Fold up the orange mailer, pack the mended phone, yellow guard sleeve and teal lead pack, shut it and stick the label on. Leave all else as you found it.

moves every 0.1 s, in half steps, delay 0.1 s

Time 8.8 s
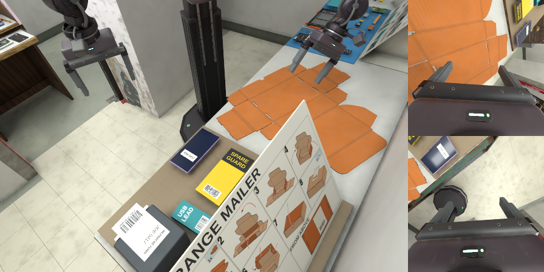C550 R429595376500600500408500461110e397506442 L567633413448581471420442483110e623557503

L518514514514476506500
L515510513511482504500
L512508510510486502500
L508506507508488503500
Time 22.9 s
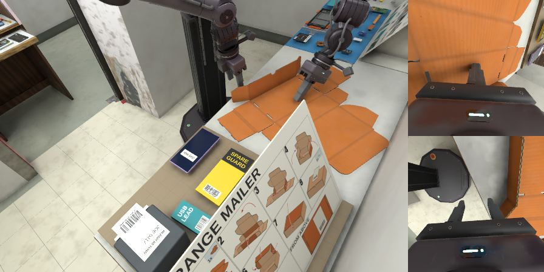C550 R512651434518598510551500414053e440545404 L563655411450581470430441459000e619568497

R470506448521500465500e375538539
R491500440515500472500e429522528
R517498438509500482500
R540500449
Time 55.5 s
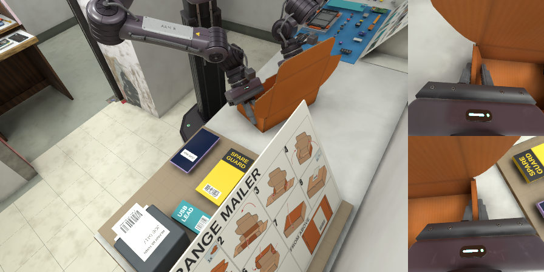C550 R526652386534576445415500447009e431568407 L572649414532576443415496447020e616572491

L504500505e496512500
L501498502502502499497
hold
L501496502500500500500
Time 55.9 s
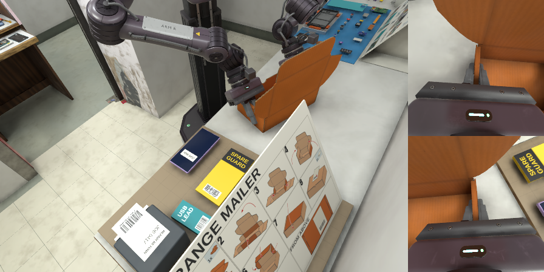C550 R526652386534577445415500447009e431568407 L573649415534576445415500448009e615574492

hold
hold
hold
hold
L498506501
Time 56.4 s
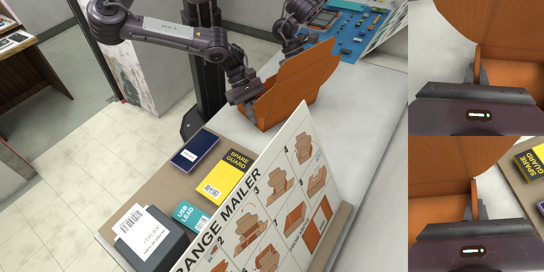C550 R527652386534577445415500447009e431568407 L573649415534576445415500447009e615574492

L498516501
L498524501
L499532503
L499536503
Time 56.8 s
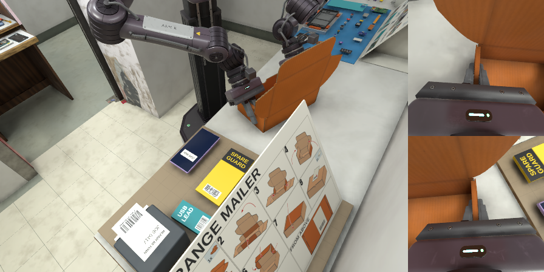C550 R527652386534577445415500448009e432568407 L573649415534576445415500447010e615574492

L499540503503500501504
L499540503
L499536503
hold
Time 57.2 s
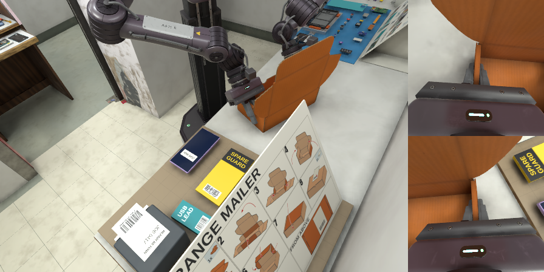C550 R527652386534577446415500448009e432568407 L573651415534576445415500447010e615574492

hold
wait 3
L498514501500500500517
L497502499
L497498499
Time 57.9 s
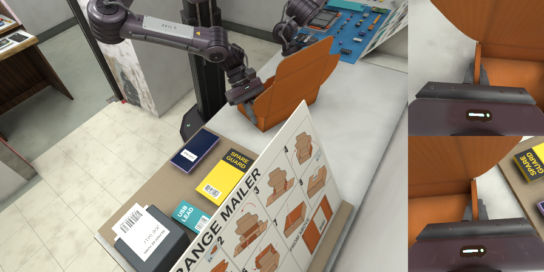C550 R527652386534577446415500447009e432568407 L573652415534577445415500447010e615575492

hold
hold
L496496502500502500500
L494476510502508504500e510482506
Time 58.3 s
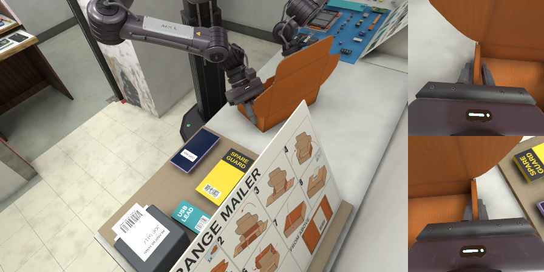C550 R527652386534577445415500448009e431568407 L573651415534577445415500447027e615575492

L492450515506516508500e524468522
L495430522509530513500e535450552
L500424527508542516500
R499506503 L514440524503552514500
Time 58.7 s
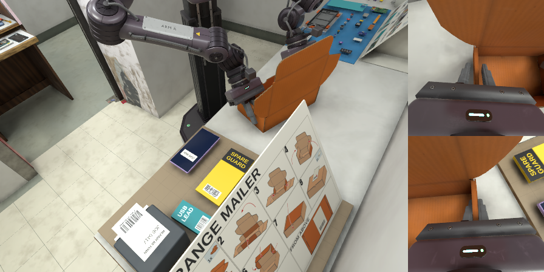C550 R527652386534577446415500447009e431568407 L572642418521581445409496459027e620568499

L529462517495558512500
L539474512490562512500
L541478511489562510500
L540478509487562509500
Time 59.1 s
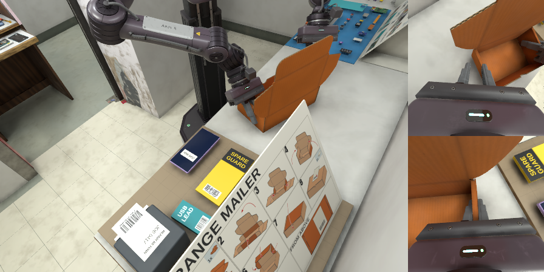C550 R527652386534577445415500447009e431568407 L578632422489580442401487501027e626558524

L539478507487562509500
L541478502486560507500
L541480493482558504503
L540486469470552499500
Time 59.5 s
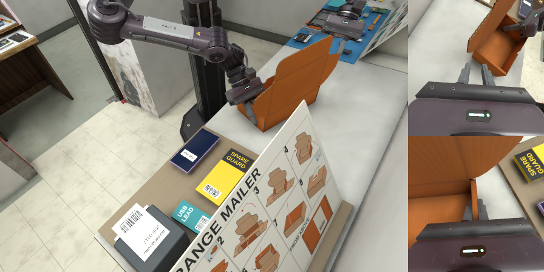C550 R527652386534577445415500447009e431568407 L588627423457573446413484547027e625555533

L540488445460542495500
L535494440461528493500e503510452
L520496446468518494500
L483496457480510496500
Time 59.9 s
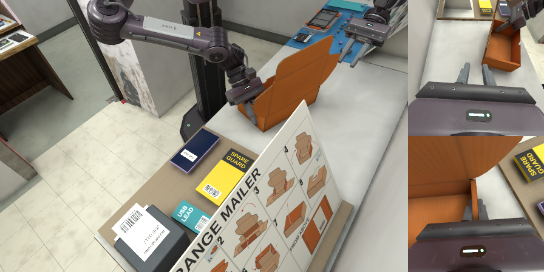C550 R527652386534577445415500447009e431568407 L597625413442560446433502574030e626557524

L451498473493502499506
L451498500501504502500
L461498526505508502523
L466500526508510503500
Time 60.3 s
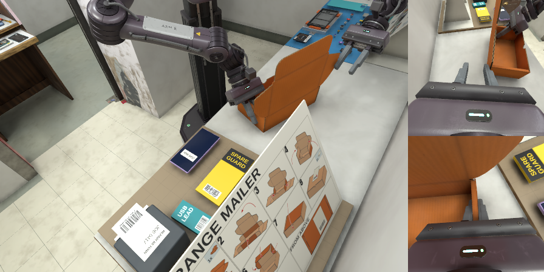C550 R527652386534577445415500447009e431568407 L591624407439556444438509578035e626559520

L459500511509512505513
L445500501507514505500
L433498495507512505500
L434496483504508505500
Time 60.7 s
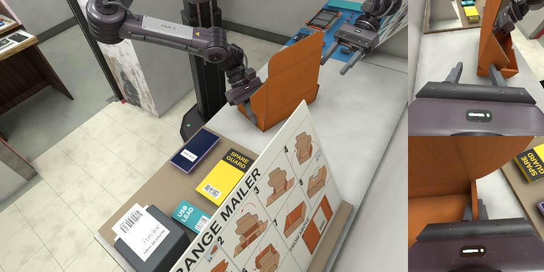C550 R527652386535577446415501447009e431567407 L582625411433557453445503583062e625559517

L441496475501504502488
L455498471500500500500e494506461
L470500470500498500473e494502465
L483498479
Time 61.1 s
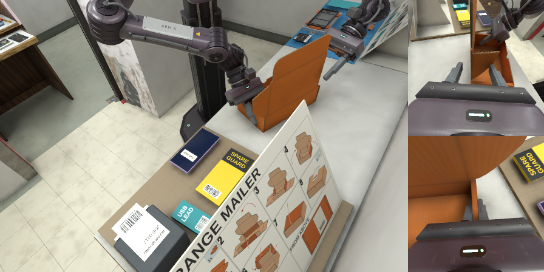C550 R527652386534577445415500448009e431568407 L570624406430557457448500586059e624560510

L493500490500500500460
L496500497500500500465
hold
hold
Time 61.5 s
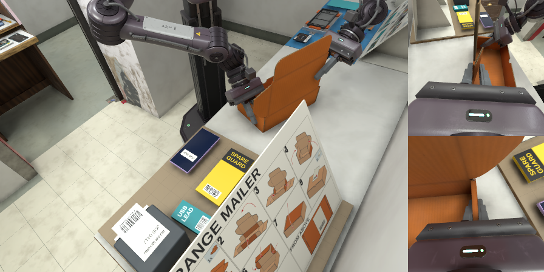C550 R527652386534576445415500448009e431568407 L568624403430557457448500585009e624561507

L497498499500498500517
hold
hold
hold
hold
